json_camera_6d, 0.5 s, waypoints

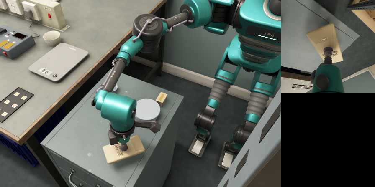R -52 168 709, -2 70 72, 28 69 -67, 0. Camera 700, -1 -67 -74
{"arm": {"position": [-0.052, 0.168, 0.709], "rotation": [0.960, -0.185, 0.209, 0.278, 0.691, -0.667], "gripper": 0.000}}

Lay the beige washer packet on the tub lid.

{"arm": {"position": [0.005, 0.060, 0.785], "rotation": [0.961, -0.189, 0.203, 0.277, 0.693, -0.666], "gripper": 0.000}}
